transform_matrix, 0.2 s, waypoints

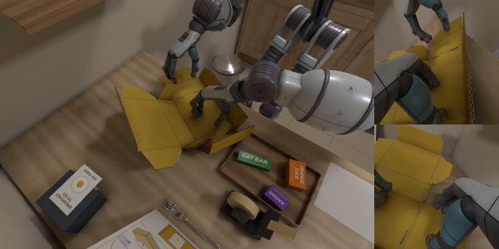R 560 -86 838, 11 25 -96, 99 -15 7, 64, tips 21 16 153, 30 101 155, 6 100 155. L 582 116 805, 24 6 -97, -37 93 -3, 55, tips 22 -20 153, 30 -95 155, 6 -97 155. Base. Camera 874 420 1381, -30 -46 -84, -84 55 0
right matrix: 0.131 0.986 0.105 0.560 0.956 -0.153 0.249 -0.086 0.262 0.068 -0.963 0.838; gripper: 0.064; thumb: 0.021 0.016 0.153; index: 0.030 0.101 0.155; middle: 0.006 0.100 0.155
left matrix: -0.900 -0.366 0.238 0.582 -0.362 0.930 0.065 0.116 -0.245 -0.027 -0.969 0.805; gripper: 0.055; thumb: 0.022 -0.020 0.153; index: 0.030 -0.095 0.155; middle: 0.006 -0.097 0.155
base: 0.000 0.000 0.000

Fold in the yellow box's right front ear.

right matrix: 0.129 0.986 0.107 0.528 0.957 -0.152 0.248 -0.115 0.261 0.070 -0.963 0.833; gripper: 0.050; thumb: 0.022 0.024 0.153; index: 0.030 0.093 0.155; middle: 0.006 0.095 0.155
left matrix: -0.898 -0.377 0.227 0.582 -0.366 0.926 0.092 0.117 -0.245 0.000 -0.970 0.790; gripper: 0.065; thumb: 0.024 -0.017 0.153; index: 0.032 -0.108 0.156
